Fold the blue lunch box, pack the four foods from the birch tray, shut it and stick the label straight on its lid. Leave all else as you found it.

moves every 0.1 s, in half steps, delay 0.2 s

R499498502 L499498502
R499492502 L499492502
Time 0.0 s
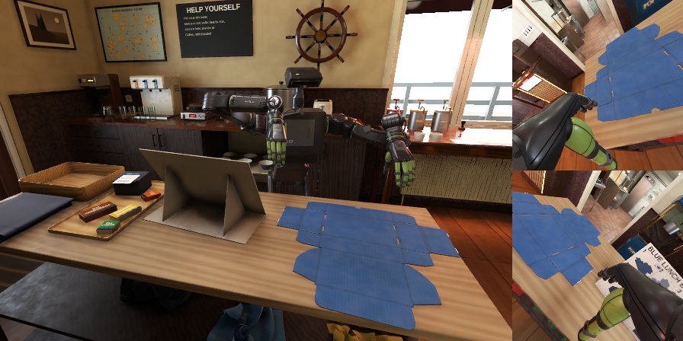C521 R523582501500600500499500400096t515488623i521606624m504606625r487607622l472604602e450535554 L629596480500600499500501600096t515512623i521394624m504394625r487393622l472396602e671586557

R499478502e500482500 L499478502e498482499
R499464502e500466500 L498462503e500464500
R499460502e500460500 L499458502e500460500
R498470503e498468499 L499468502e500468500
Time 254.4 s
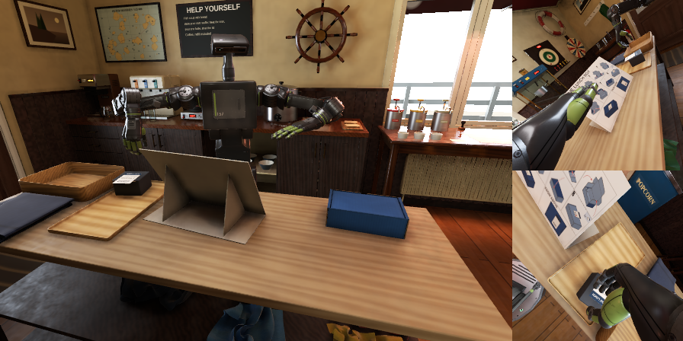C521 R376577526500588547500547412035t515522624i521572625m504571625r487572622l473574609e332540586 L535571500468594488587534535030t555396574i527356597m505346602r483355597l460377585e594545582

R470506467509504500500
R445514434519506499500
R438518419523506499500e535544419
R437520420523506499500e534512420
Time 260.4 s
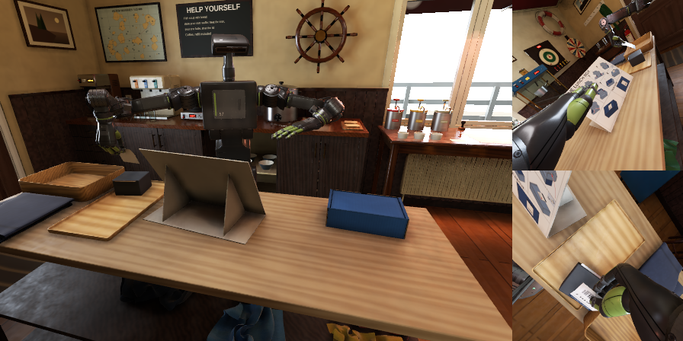C521 R357575515504574567496567426000t516541624i521553625m504551625r487548622l473549609e337541572 L535571499468594488587534535030t555396574i527356597m505346602r483355597l460377585e594545582

R547496522499470497500
R555494525499464497500
R556494523500464500500e504494489
R554496522500464500500e504494489
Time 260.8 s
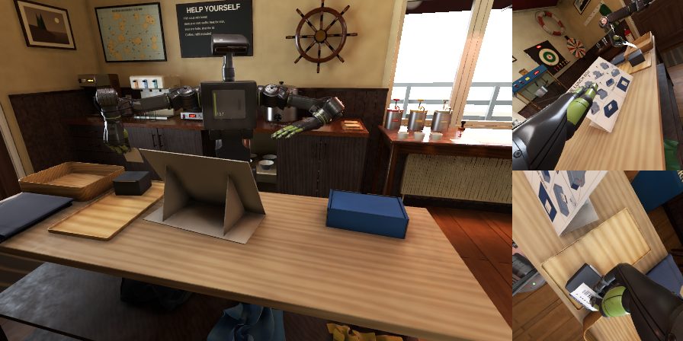C521 R365575519492575566511567426000t516541624i521553625m504551625r487548622l473549609e337542572 L535571500468594488587534535030t555396574i527356597m505346602r483355597l460377585e594545582

R553496524499464497500e504498489
R555496525499464497500e506500485
R556496518499464497500e511498476
R562498508501464498500e519494463
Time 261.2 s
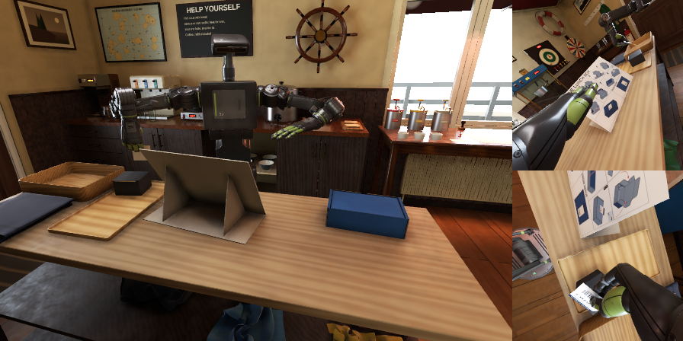C521 R376574523475575561530566431000t516541624i521553625m504551625r487548622l473549609e338541570 L535571500468594488587534535030t555396574i527356597m505346602r483355597l460377585e594546582

R565500498501466498500e524490454
R567500495499466497500e524484454
R565500498499464497500e526484455
R565498498499464497500e532488452
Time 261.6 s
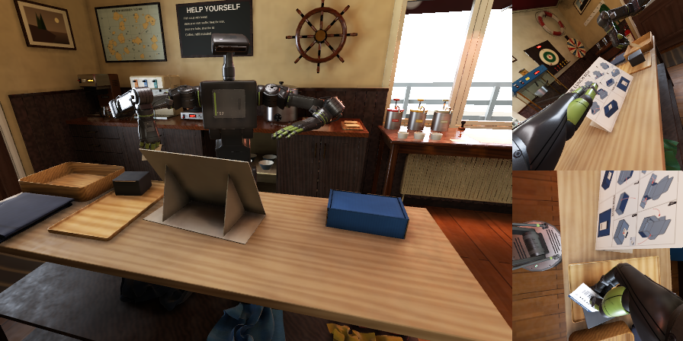C521 R392574522458575551550566444000t516541624i521553625m504551625r487548622l473549609e342538561 L535572499468594488587534535030t555396574i527356597m505346602r483355597l460377585e594545582

R565498498499464497500e534492453
R565500498499464497500e539488451
R565502498499466497500e544484451
R564500497498466499500e542490455
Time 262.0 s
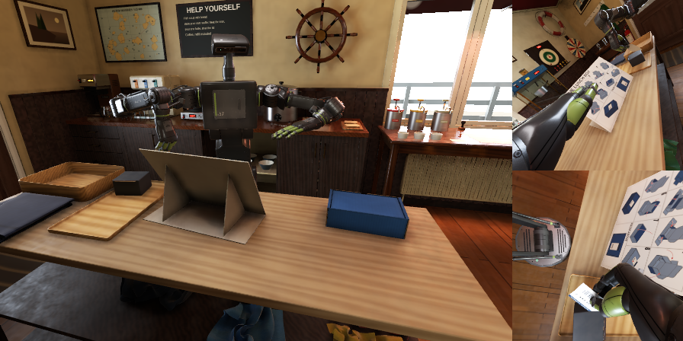C521 R404574521448576539563565458000t516541624i521553625m504551625r487548622l473549609e350536550 L535571500468594488587534535030t555396574i527356597m505346602r483355597l460377585e594545582

R564500497498464499500
R564500497499464497500
R564498497499464497500e548484461
R561500498499464497500e554476462
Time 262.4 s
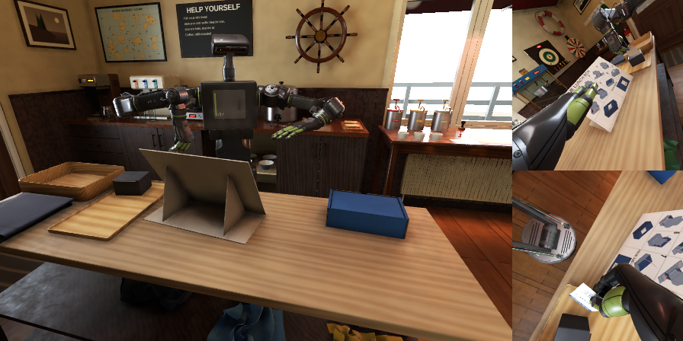C521 R418575520440577523573564476000t516541624i521553625m504551625r487548622l473549609e360535540 L535571500468594488587534535030t555396574i527356597m505346602r483355597l460377585e594545582

R561500498499466497500e555488464
R563500499499466497500t500508497m500495498e557496465
R561500498499464497500e559498469
R561500498499464497500e560500472
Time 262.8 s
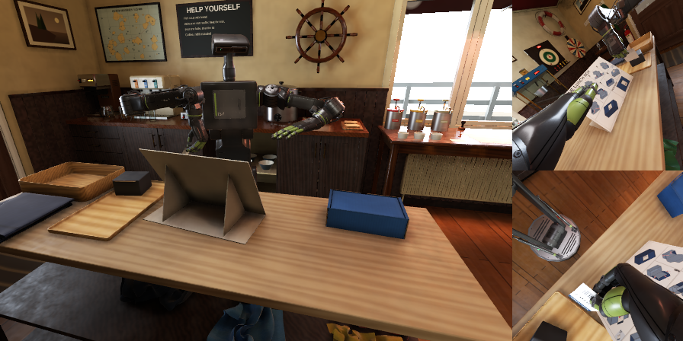C521 R434575518437577504577563498000t516540624i521552625m504551625r487548622l473549609e372532532 L536571500468594488587534535030t555396574i527356597m505346602r483355597l460377585e594545582

R561500498498464499500
R561500498498464499500
R559500497499464497500
R559500497499464497500
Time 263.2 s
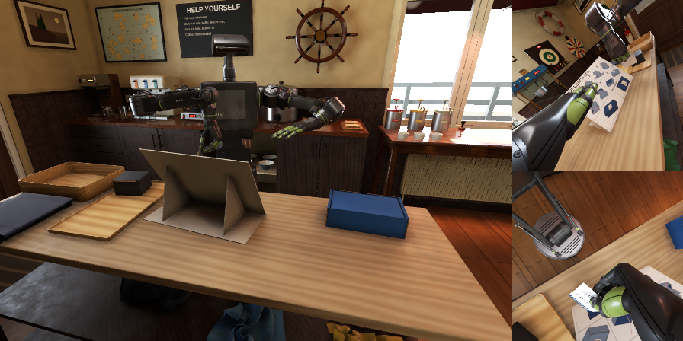C521 R446576516438578489576563517000t516540624i521552625m504550625r487548622l473549609e385531527 L536571500468594488587534535030t555396574i527356597m505346602r483355597l460377585e594545582

R559500497499464497500
R561500498499464497500
R559500497498466499500
R559500497498464499500
